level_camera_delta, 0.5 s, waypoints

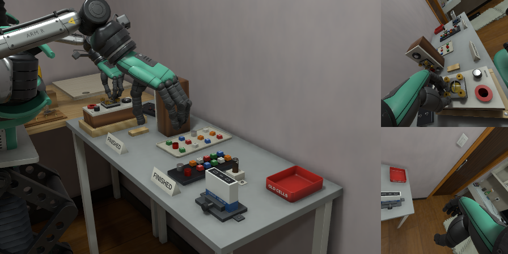R -67 302 767, 1 100 -1, 98 -1 -19, 60, tips 15 9 124, 21 84 125, 4 84 125, -12 85 122, -27 87 109. L -322 531 1613, -1 100 -1, -85 0 53, 8, tips 16 -34 124, 24 -57 125, 6 -58 125, -10 -43 56, -22 -42 51. Base. Camera 645, -1 39 92, 100 3 0

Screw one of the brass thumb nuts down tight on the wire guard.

R500500500500500500501t500499500i500500500m500500500r500500500l500500500 L501499501500590498492t499480492i498511495m500510495r500500500l501501501 B500500500
